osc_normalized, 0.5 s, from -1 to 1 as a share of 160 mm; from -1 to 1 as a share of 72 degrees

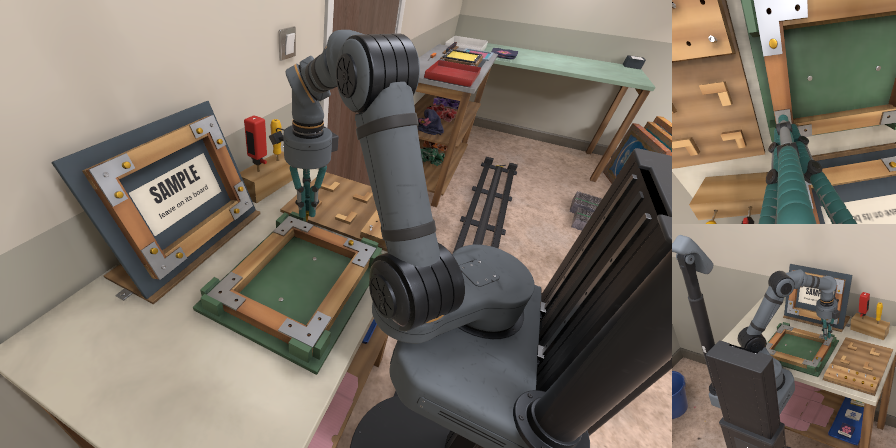R 470 -107 80, 0 0 -100, -58 81 0, 11. Base. Camera 124 487 582, 32 -72 -62, -89 -46 7

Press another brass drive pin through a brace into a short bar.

[0.021, 0.020, -0.064, 0.002, 0.000, 0.003, 0.99, 0.000, 0.000, 0.000]
